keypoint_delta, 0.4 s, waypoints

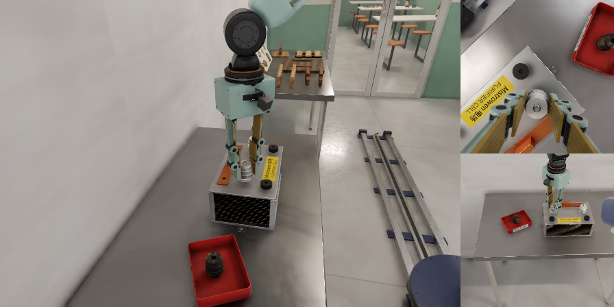R 27 435 669, 0 100 0, -89 0 -46, 40. Camera 599, -2 51 86, 100 3 0

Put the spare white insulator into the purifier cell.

R500511502491500495509500504
